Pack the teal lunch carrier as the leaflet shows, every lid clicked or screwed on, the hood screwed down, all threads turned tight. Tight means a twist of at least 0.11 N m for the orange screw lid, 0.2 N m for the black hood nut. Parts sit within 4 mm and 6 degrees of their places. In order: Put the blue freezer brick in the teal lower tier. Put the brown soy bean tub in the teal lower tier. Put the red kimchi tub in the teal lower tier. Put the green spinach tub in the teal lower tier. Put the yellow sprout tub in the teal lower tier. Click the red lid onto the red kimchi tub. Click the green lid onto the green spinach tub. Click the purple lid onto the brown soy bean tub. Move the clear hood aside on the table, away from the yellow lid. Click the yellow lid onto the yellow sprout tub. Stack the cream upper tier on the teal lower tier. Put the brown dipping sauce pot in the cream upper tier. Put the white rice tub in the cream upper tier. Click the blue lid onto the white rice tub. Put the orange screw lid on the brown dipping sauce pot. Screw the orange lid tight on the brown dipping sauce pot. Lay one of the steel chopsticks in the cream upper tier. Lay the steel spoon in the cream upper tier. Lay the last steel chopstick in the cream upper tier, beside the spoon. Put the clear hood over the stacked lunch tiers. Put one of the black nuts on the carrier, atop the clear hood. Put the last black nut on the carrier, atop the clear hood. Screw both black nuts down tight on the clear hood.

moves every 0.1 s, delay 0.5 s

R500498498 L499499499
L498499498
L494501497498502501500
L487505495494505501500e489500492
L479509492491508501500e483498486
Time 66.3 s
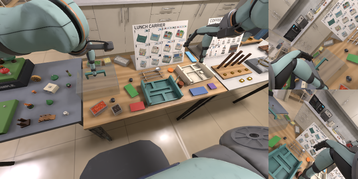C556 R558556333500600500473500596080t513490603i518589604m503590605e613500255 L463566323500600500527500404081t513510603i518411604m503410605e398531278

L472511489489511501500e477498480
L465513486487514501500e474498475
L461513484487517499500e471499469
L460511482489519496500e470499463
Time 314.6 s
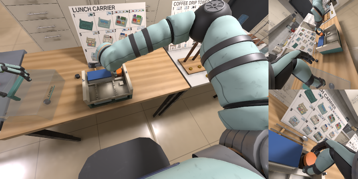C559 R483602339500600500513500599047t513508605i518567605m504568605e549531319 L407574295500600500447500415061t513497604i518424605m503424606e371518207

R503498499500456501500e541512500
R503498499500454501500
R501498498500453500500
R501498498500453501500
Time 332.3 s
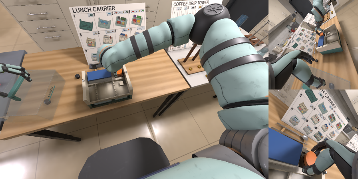C559 R483603339500600500511500599050t513508604i518571605m503571605e551532320 L407574295500600500447500415061t513497604i518424605m503424606e371518208

R501498498500454501500
R501498499500457501500t500503500i500497500m500498501
R501497500500473502500t500506500i500495500m500495501
Ri500495500
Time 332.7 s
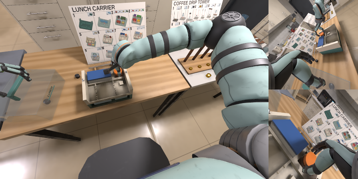C559 R483602339501600500452501588050t513508604i517571605m503571605e566536319 L407573295500600500447500416061t513497604i518424605m503424606e370518207

Rt500505500i500495500m500495500
R500499499t500504500i500495500m500494500
Rt500499500i500498500m500499500
Rt500508499i500496500m501498499
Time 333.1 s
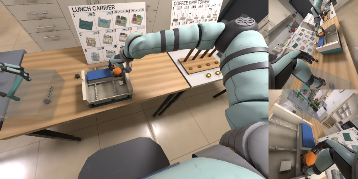C559 R483602338501600500407501537049t513508605i517570605m503570605e574538317 L407573295500600500447500415061t513497604i518424605m503424606e371518207

Rt501518496i500491498m501495498
Rt502525494i500487497m500493498
R501501499i500487497m500492498
R501503499500503500500t502524494i499485497m500490498
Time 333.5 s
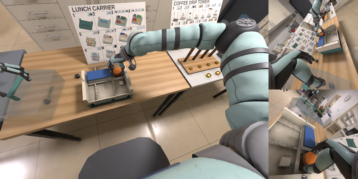C559 R483602338500600500404499529039t513513605i517564605m503565606e575538317 L407573295500600500447500415061t513497604i518424605m503424606e371518207

R501504499500519499500
R501504499500536499500
R501504500500545500500
R501504501500547500500
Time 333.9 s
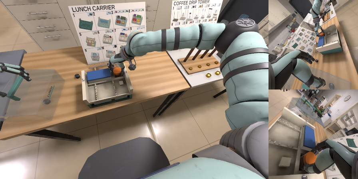C559 R483602338499600500404499529037t513514604i518563605m503565605e575538317 L407573295500600500447500415061t513497604i518424605m503424606e371518207

R501503501500547500500e469497505
R502503500500547500500
R502503500500547499500
R502503500500543499500
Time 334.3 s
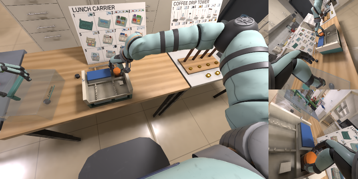C559 R483603339500600500416500555036t513515604i517563605m503565605e573538318 L407574295500600500447500415061t513497604i518424605m503424606e371518208

R502503499501527499500
hold
hold
hold
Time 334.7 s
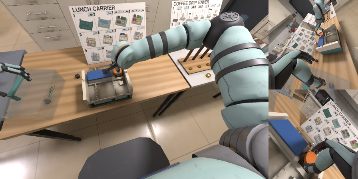C559 R483603339499600500472500596036t513515604i517563605m503564605e561536320 L407574295500600500447500415061t513497604i518424605m503424606e371518208

R502501499
R502499499t500517497i500488498m500493499
R502499499t500506499i500496499m500497499
Rt500499500i500501500m500501500
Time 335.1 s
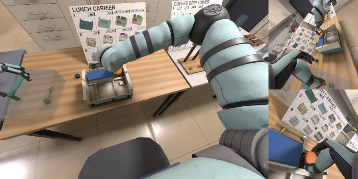C559 R483603340500600501513499599036t514515604i517563605m503564605e551533320 L407574295500600500447500415061t513497604i518424605m503424606e371518208

Rt500499500
Rt500499500i500502500m500502500
Rt500498500i500502500m500502500
Rt500494500i500506500m500506500
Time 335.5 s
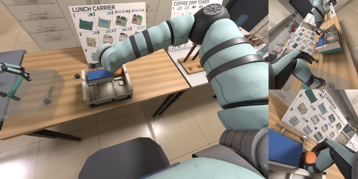C559 R483602339500600501513499599036t514515604i518563605m503564605e550533320 L407574295500600500447500415061t513497604i518424605m503424606e371518208

Rt499495500m500504500
Rt499497500i500503500
hold
R501498499500497501500m501500500
R501498499499481500500
R501498499500463500500e534511501
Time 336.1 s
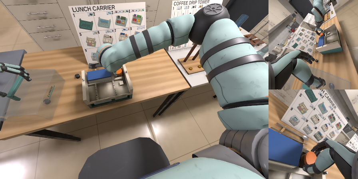C559 R483603339500600500513500599044t514511604i518567605m503568605e550533320 L407574295500600500447500415061t513497604i518424605m503424606e371518207

R501498499500455501500
R501498499500453501500
R502498499500454501500
R501498498500454501500
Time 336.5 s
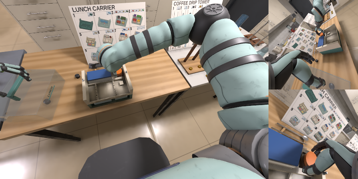C559 R483602339500600500511500599050t513508604i518571605m503571605e551533320 L407574295500600500447500415061t513497604i518424605m503424606e371518207

R501499499500453501500
R501498500500456501500t500503500i500497500m500497500
R501497500500474502500t500506500i500495500m500495500e503499499
R500497500500491502500i500495500m500495500
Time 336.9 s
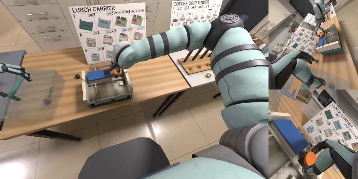C559 R482603339500600500451501587050t513508604i518571605m504571605e566538319 L407574295500600500447500415061t513497604i518424605m503424606e370518207

Rt500505500i500495500m500495500
Rt500499500i500495500m500495500
R501499499t500499500i500495500m500499500
Rt500505500i500498500m500499500
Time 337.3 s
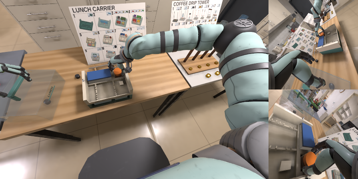C559 R483603339501600500407501536049t513508604i518570605m504570605e574539318 L406574295500600500447500415061t513497604i518424605m503424606e371518207

Rt501516498i500494499m500497499
Rt502523496i500490498m500494498
Rm500493498
Rt501521495i499487497m500491498
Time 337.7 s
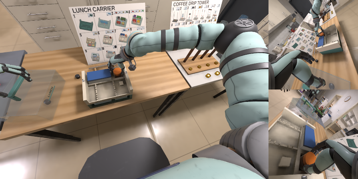C559 R482603339499600500404499528040t513511605i518564605m504565606e574538318 L406574295500600500447500415061t513497604i518424605m503424606e371518208

R501501499t501521495i499486497
R501503499500503500500t501522495
R501504499500520499500t501523495i499486497m500491498
R501504499500537499500t502524494i499485496
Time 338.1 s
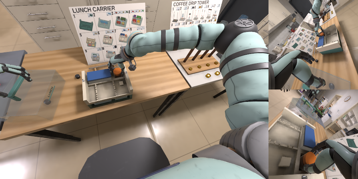C559 R483603339499600500404499529037t513513604i518563605m504564605e574539317 L406574295500600500447500415061t513497604i518424605m503424606e371518208

R501504500500545500500
R501504500500547500500
R501503500500547500500
R501503500500547500500
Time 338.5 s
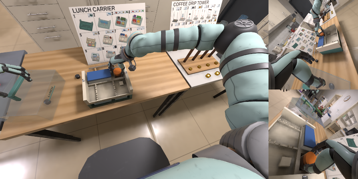C559 R483603339499600500405499530037t513514604i518562605m503564605e574539318 L406574295500600500447500415061t513497604i518424605m503424606e371518208

R502503500500546499500e458492502
R502503500500543499500
R501503499501527499500
hold
